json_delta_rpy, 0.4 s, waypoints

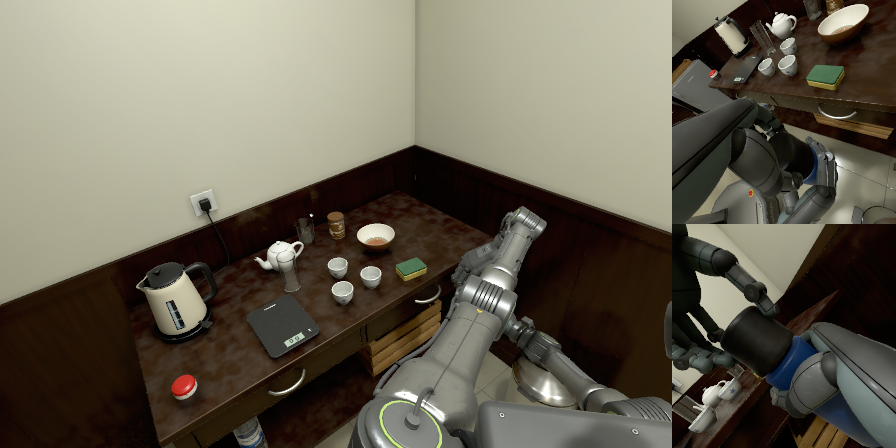R 805 107 16, 18 98 -8, 98 -17 13, 31, tips 18 31 145, 25 83 147, 5 77 146, -15 83 145, -32 95 129. L 797 74 105, 6 -9 -99, 9 -99 9, 65, tips 19 -15 148, 25 -97 149, 5 -98 149, -15 -90 145, -33 -93 130. Camera -99 237 904, 81 23 -54, 20 -97 -11

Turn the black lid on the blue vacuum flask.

{"right": {"position": {"x": 0.1, "y": 1.7, "z": 0.4}, "rotation": {"roll": 0.0, "pitch": 0.2, "yaw": 0.0}, "grip": 0.14, "thumb": {"thumb_x": 1.1, "thumb_y": 27.1, "thumb_z": -7.8}, "index": {"index_x": -0.3, "index_y": -12.5, "index_z": -2.0}, "middle": {"middle_x": 0.0, "middle_y": 0.2, "middle_z": -0.3}, "ring": {"ring_x": 0.0, "ring_y": 0.4, "ring_z": 0.0}, "little": {"little_x": -0.3, "little_y": -4.6, "little_z": 1.1}}, "left": {"position": {"x": 0.9, "y": -0.3, "z": 0.6}, "rotation": {"roll": -0.3, "pitch": 0.3, "yaw": -0.2}, "grip": 0.59, "thumb": {"thumb_x": 0.2, "thumb_y": 1.7, "thumb_z": -0.9}, "index": {"index_x": 0.0, "index_y": -1.0, "index_z": 0.0}, "middle": {"middle_x": -0.1, "middle_y": -2.4, "middle_z": 0.2}, "ring": {"ring_x": 0.0, "ring_y": -2.0, "ring_z": 0.2}, "little": {"little_x": 0.0, "little_y": -2.1, "little_z": 0.0}}}
